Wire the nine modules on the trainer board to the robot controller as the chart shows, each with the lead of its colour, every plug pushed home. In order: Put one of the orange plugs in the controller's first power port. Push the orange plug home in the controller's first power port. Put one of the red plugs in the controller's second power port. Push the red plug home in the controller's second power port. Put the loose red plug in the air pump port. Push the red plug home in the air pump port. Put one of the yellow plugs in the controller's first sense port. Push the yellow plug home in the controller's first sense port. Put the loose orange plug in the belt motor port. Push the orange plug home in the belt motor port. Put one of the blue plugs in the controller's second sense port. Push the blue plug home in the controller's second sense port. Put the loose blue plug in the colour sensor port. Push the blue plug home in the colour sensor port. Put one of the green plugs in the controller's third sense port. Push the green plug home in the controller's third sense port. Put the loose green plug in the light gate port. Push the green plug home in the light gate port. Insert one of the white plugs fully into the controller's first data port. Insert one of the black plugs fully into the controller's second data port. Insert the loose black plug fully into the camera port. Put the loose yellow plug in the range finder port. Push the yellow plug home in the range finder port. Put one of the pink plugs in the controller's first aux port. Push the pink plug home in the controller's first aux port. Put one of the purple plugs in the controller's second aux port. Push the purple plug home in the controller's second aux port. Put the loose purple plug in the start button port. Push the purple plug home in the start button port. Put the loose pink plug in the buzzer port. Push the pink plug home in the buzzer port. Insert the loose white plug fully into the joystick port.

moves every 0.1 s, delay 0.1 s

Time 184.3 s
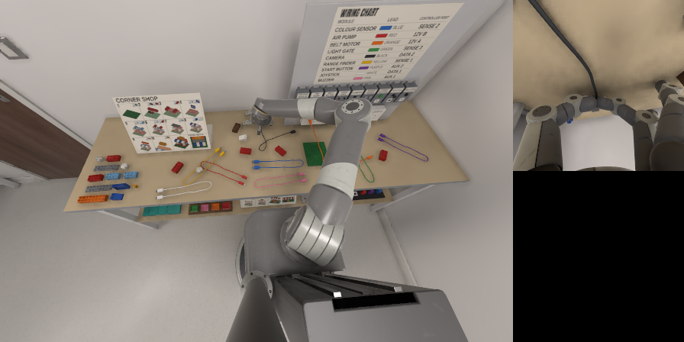C562 R505702444500586550402490518003t500483660i530608669m500509663r470607670e577603353 E496562

Rt500478505i500512490m500525504r500513490
R502501500t500483503i500506495
Rt500487502i500502498r500502498
Rt500489501
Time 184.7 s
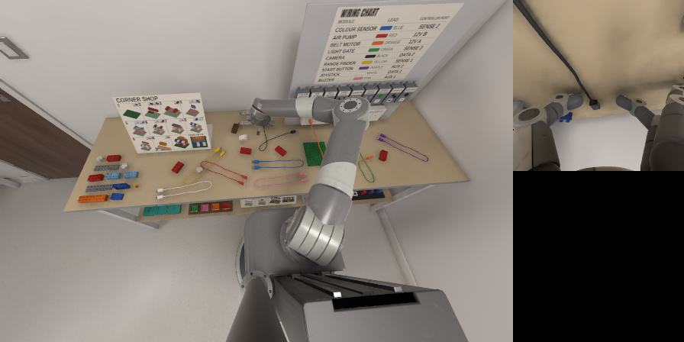C562 R505702444502586551402492518056t500461665i530623659m500540669r470624657e576602354 E496562

Ri500501499
Rt500494499
Rt500495499
hold
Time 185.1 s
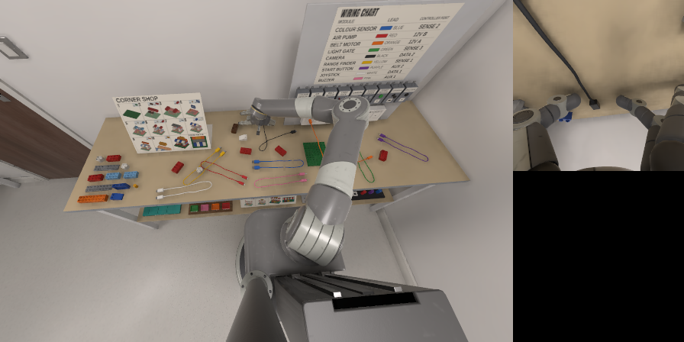C562 R505702444503586551402493518060t500458664i530625657m500541669r470624657e575602354 E496562

Rt500497500
R501502500t500498501
hold
Rt500499502
Rt500500502
Rt500501502
Rt500501502
Rt500501502
Rt500501502
Rt500501502
hold
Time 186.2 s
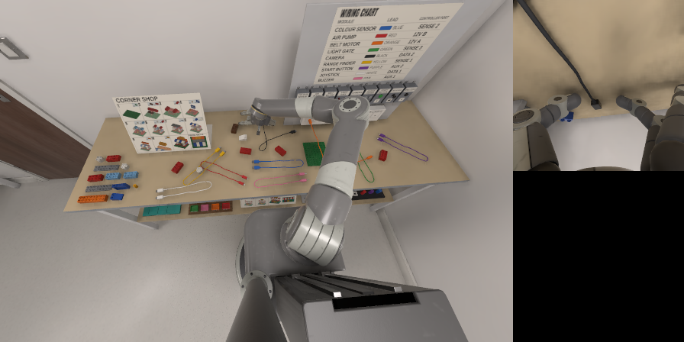C562 R505702444503586550402493518058t500459665i530625657m500541669r470625657e575602354 E496562

R500502501t500501501
R500496501t500502501
R500488501e505496497
R500474500t500499501e508489494
R501463499t500497501
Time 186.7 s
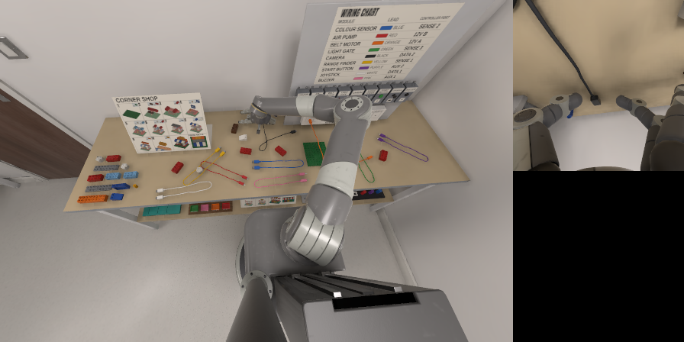C562 R505698443503586550402493518057t500461665i530625657m500541669r470625657e576601354 E496562

R500458500t500497501
R500458501e502477493
R500470500
R500484500
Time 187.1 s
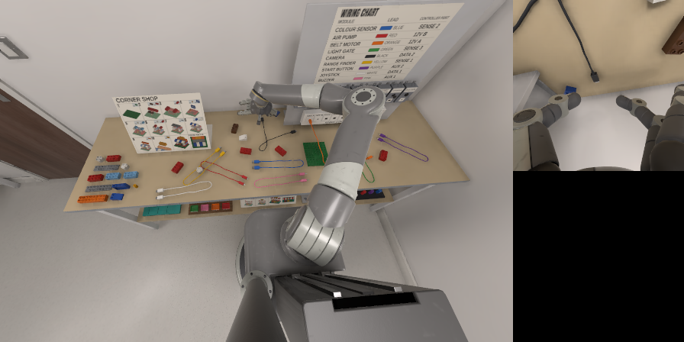C562 R506680444502586551402492518059t500458666i530625657m500541669r470625657e578591351 E496562

R500494500
R500498500
hold
hold
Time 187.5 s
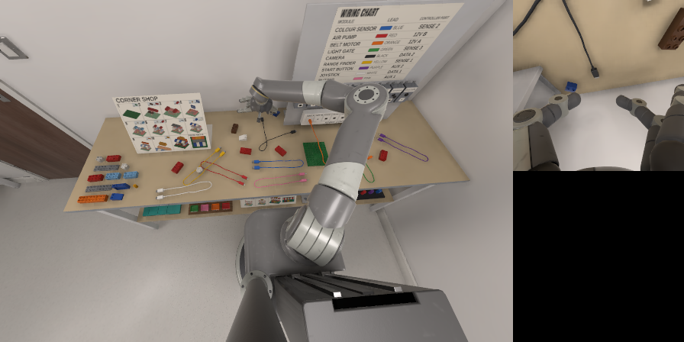C562 R505678443502586550402492518060t500458667i530625657m500541669r470625657e578588350 E496562

R500494496t500502498m500496494
R501485490t500512491m500488491
R502473481m500488493
R503463475500500501500m500490497e513475482
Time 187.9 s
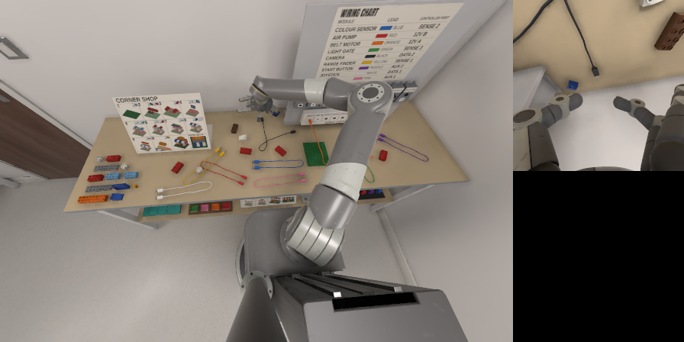C562 R506673440502586551402492518045t500464662i530625657m500533662r470625657e578586348 E496562

R502459472m500494499e514474479
R502461472t500502500m500494500e511474479
R501471479t500502501m500496500
R501481487t500503501
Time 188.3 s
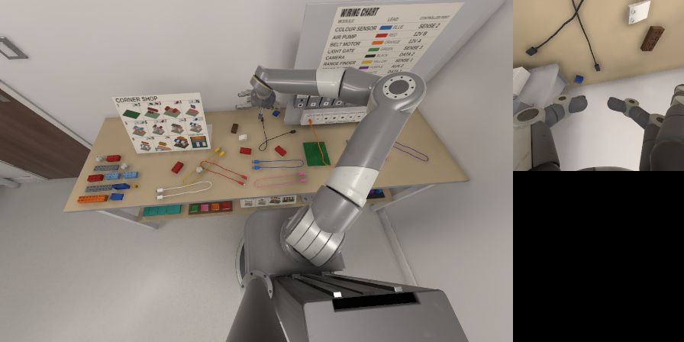C562 R507656429501586551402491517030t500470657i530625657m500524660r470625657e584574340 E496562

R501491495t500504500m500498499
Rt500506499i500497503m500494497r500496504
Rt500501500i500499500m500498499r500500501
Rt500503499i500498502m500493498r500496503
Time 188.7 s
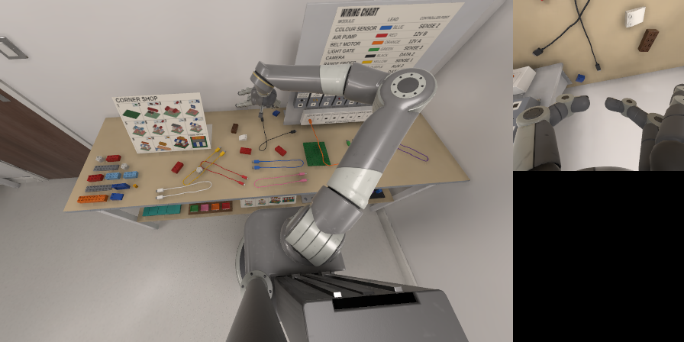C562 R507652426501586551402491518021t500475657i530624658m500519659r470624658e585570337 E496562

R501500500t500501501i500502498m500503502r500501499 B499500501
Rr500504497 B490500501
Rr500505496 B475500501
Ri500503497m500502500r500503497 B461500500
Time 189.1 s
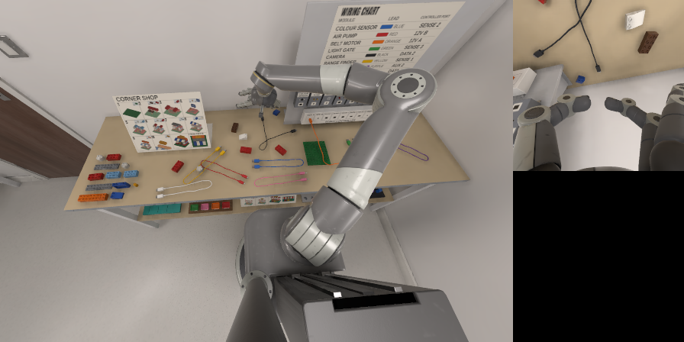C562 R507653426502587550402491518022t500476658i530622659m500521660r470623659e585570337 E496562

B454500500
B456500501
B466500501
B481500500
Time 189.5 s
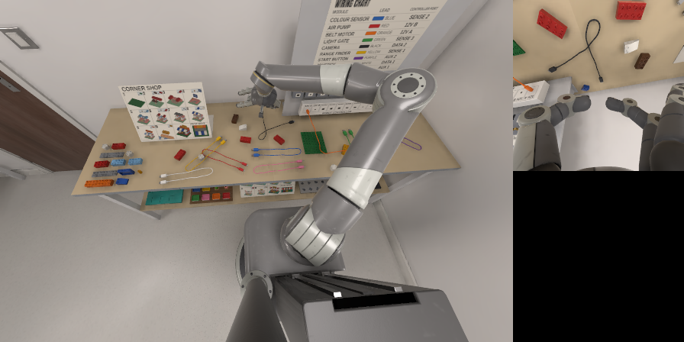C562 R507652427501586551402491518023t500476658i530622659m500522660r470625657e585570339 E496562

hold
hold
hold
hold
